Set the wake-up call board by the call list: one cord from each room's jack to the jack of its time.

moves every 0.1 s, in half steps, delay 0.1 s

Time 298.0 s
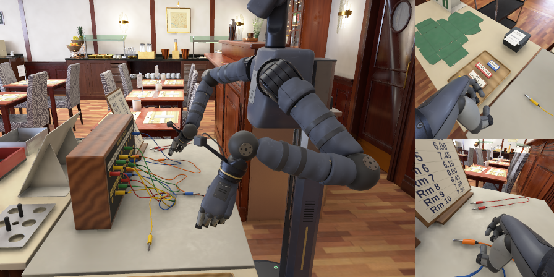C518 R453652635449586497494500600011t518528606i517566608m506544574r490540566l478539559e507554656 L502614426473582550530458586011t518471607i518434607m506457574r490459566l479461560e602583430

R469512500500498500500
R467514498
R473518498
R482522501
R492524500
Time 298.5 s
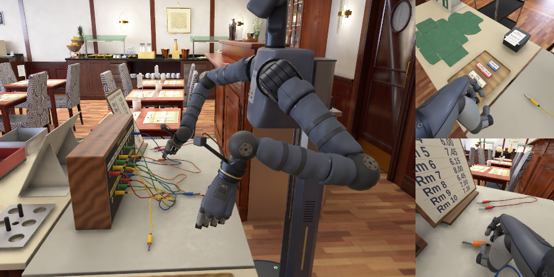C518 R445656635449586497493500600011t518528606i517566608m506544574r490540566l478539559e504556652 L502614426473582550530458586011t518471607i518434607m506457574r490459566l479461560e602583430

R500524500
R500520500
R500516500
R500514500
R500510500
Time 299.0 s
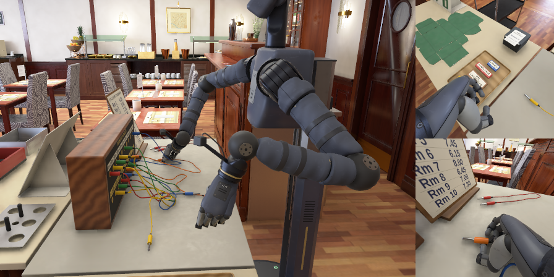C518 R444662635449586496493500600011t518528606i517566608m506544574r490540566l478539559e503560649 L502614426473582550530458586011t518471607i518434607m506457574r490459566l479461560e602583430

hold
hold
hold
Rt500505500i501495500
hold
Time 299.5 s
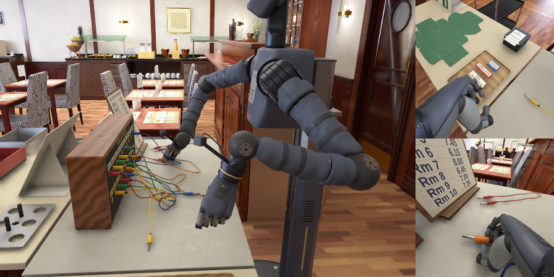C518 R444662635448586497493500600011t518529606i517566607m506544574r490540566l478539559e502561649 L502614426473582550530458586011t518471607i518434607m506457574r490459566l479461560e602583430

hold
R501504501i500495500
hold
Rt500497500i499500500
Rt500506497i501493497m500500499r500500499l501500499
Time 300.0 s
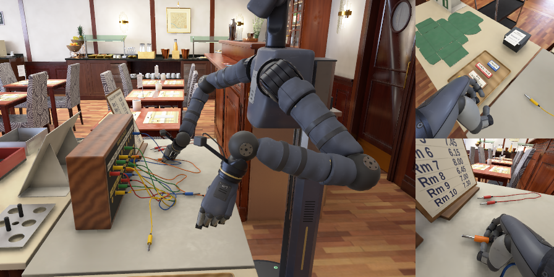C518 R444662635448586497493500600004t518533606i518559608m507544574r490540566l478539559e502561649 L502614426473582550530458586011t518471607i518434607m506457574r490459566l479461560e602583430

Rt501513494i503487493m500500497r500500497l501500497
Rt502518491i504483490
Rt501517491m500500497r500500497
R500502500t501518491i500484491m500500497r500500497l500500498
Rm500500497l501501498
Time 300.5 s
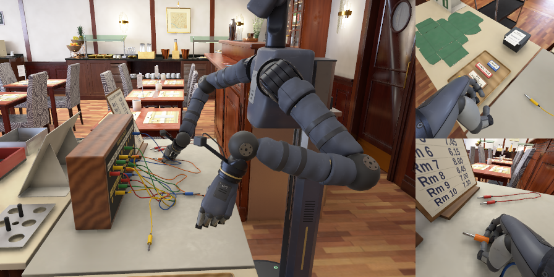C518 R444662635449586496493500600001t518534606i519557606m507544571r490540562l479539556e502561649 L502614426473582550530458586011t518471607i518434607m506457574r490459566l479461560e602583430

Rt501517490m500500497r500500497l501501498
Ri503484490m500500497r500500497l500501498
hold
R500490500499500499500m500500497r500501498l500500498e497488503
R501470501497500500500e501474513
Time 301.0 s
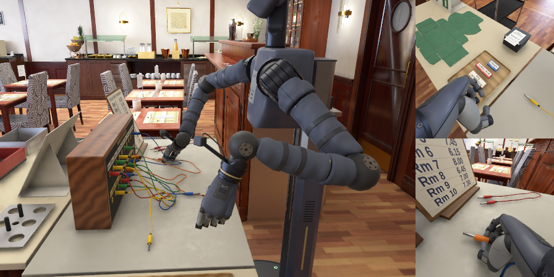C518 R444662635449586496493500600001t518535606i519557607m507544566r491540558l479541553e502561649 L502614426473582550530458586011t518471607i518434607m506457574r490459566l479461560e602583430

R499446501494500500500t501513493i502487493m500500497r499501498l500501498
R500426500490500498500t501508496i502491496r499501498
R500412492483500500500t500507496i500493496m500501498
R503404477475500500500t501508496i499492496r500502499
R506402466469500497500t501511494i500490494
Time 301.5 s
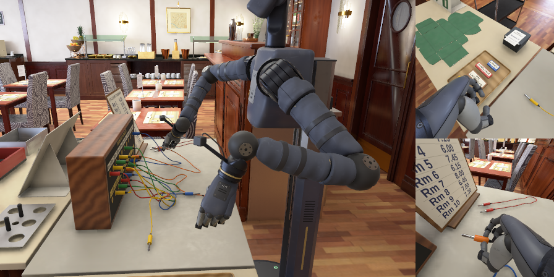C518 R444644633449585487493511599002t518534606i519557608m507544563r490541556l478542551e507549657 L502614426473582550530458586011t518471607i518434607m506457574r490459566l479461560e602583430

R505404459466500497500t502512493i503488493
R505408451465498498500t502514492i503487492e545458532
R505410448462498498500t502516491i503485491e539458526
R506416444462498498500t502517490i504484490
R509424441462498498500
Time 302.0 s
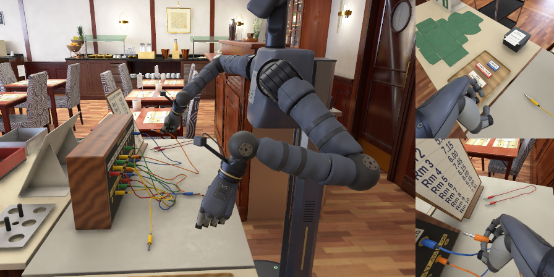C518 R446620621451578462493540591001t518534606i519557607m507545562r490543556l478542551e520536667 L502614426473582550530458586011t518471607i518434607m506457574r490459566l479461560e602583430

R508434436462496498500
R508444431462492498500
R509458427463490500500
R511474420463490500500
R511490414465488498500
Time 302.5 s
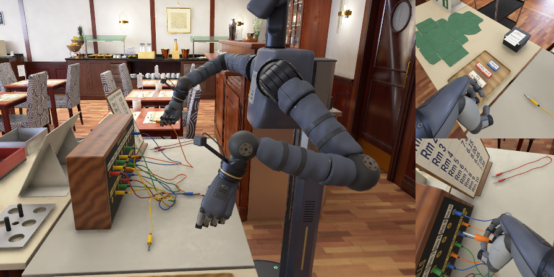C518 R449601599455558432489572569001t518535605i519557607m507545562r490543556l478542551e525533670 L502614426473582550530458586011t518471607i518434607m506457574r490459566l479461560e602584430

R511504405465486498500e470506487
R508512400466490497500e456506478
R506518397469494494500
R499520395470498493500
R490524395475504491500
